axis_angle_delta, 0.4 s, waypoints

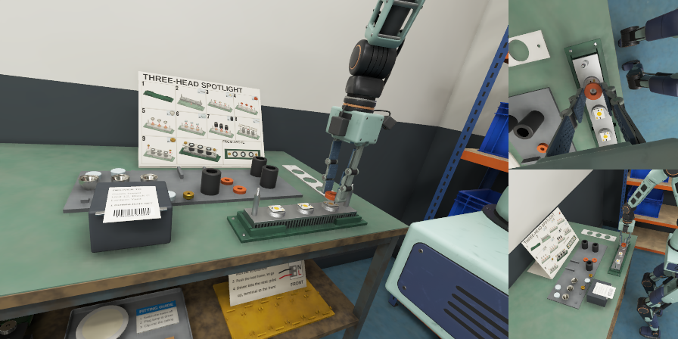R 377 -33 85, 0 -1 -100, -100 -1 0, 35. Base. Camera -16 397 291, 83 -45 -33, -42 -90 15

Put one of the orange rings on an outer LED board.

position: 0.1 -0.3 -0.6; rotation: 0.44 0.46 0.77 0.1; gripper: 1.9
base: 0.1 0.0 0.0
